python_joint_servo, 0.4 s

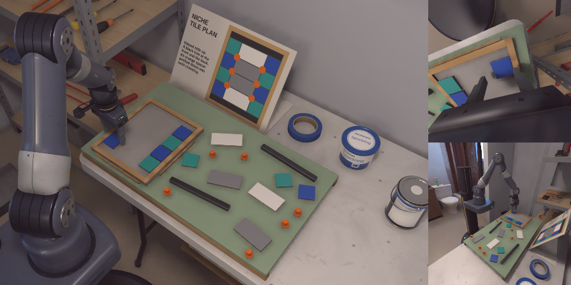R joints -28 42 98 0 40 32, 427 193 837, 1 0 -100, 6 100 0, 60. Torso joints 491. Base. Camera -158 -632 1917, 52 39 -76, 60 -80 0
arm.servo_j([-0.485, 0.728, 1.717, -0.006, 0.692, 0.554])
arm.gripper.move(0.060)
torso.move(0.491)
base.move(0.000, 0.000, 0.000)

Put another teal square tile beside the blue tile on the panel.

arm.servo_j([-0.333, 0.677, 1.722, -0.005, 0.740, 0.669])
arm.gripper.move(0.061)
